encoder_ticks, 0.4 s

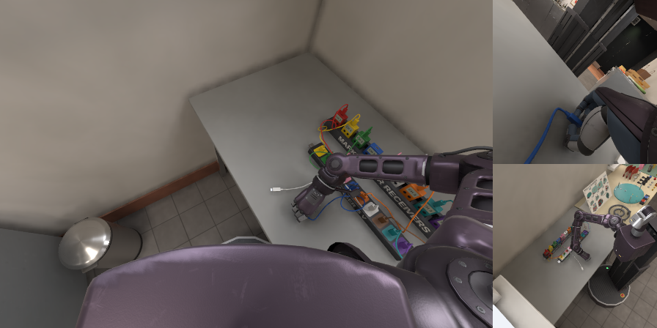R joints 61 57 -113 101 117 -54 -114, 256 -180 798, -10 10 -99, -71 69 14, 5, tips 14 25 89, 15 49 92, 5 36 62, -8 34 55, -18 33 50. Torso joints 732. Base. Head 0 63. Camera 113 -3 1433, 45 0 -89, 0 -100 0
2745,2695,765,3199,3378,1434,750,5,14,25,89,15,49,92,5,36,62,-8,34,55,-18,33,50,732,0,0,2048,2048,2764

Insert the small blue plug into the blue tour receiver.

2742,2693,765,3195,3380,1434,745,3,14,26,89,16,44,90,5,36,62,-8,34,55,-18,33,50,732,0,0,2048,2049,2764
